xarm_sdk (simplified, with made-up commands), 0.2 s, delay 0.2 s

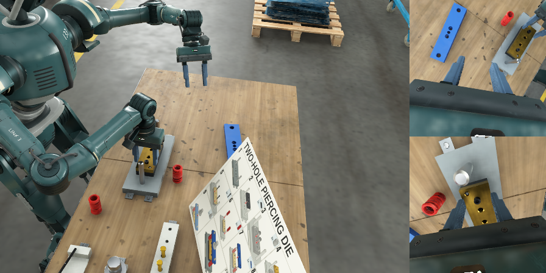R 429 -35 70, 0 0 -100, -98 -18 0, 50. L 482 233 212, 31 -44 -84, -81 -58 0, 50. Base. Camera 876 -784 925, -24 71 -66, 93 37 6
right.set_servo_cartesian([429.3, -35.2, 70.4, 179.8, 0.2, -79.4])
right.set_gripper_position(386)
left.set_servo_cartesian([482.4, 232.8, 211.9, 179.7, -32.7, -54.4])
left.set_gripper_position(385)
base.move(0.0, 0.0, 0.0)

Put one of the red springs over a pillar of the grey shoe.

right.set_servo_cartesian([426.8, -47.2, 116.7, 180.0, -2.9, -64.0])
